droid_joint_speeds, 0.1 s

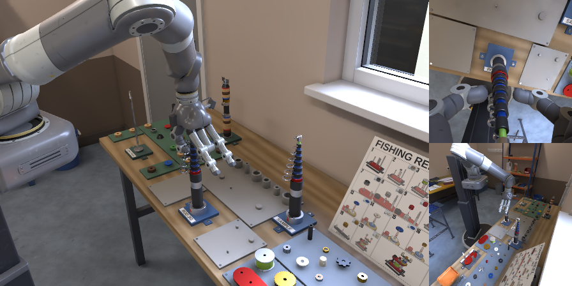R joints 76 62 68 125 120 -69 -23, 461 -157 197, 0 -4 -100, -13 -99 4, 36, tips 0 -31 158, 30 124 157, 0 29 160, -30 125 157. Torso joints 894. Base. Camera -266 -850 763, 68 57 -46, 63 -78 -4

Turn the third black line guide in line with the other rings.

[0.00, 0.00, 0.00, 0.00, 0.00, 0.00, 0.00, 0.81, 0.000, 0.054, 0.003, 0.000, 0.000, 0.000, 0.000, -0.049, 0.001, 0.000, 0.000, 0.000, 0.000, 0.000, 0.000, 0.00]
